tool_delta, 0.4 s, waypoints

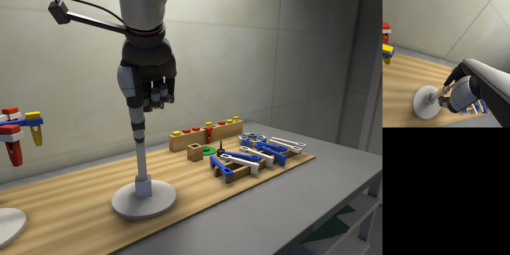R -112 145 487, -3 100 -1, -15 1 99, 20, tips 21 38 177, 21 95 178, 9 62 99, -14 57 89, -31 57 80. Base. Camera 329, 0 29 96, 100 2 0

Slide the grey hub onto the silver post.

R499504396501500498499t500500499i500500500m500500506r500500505l501499504 B500500500
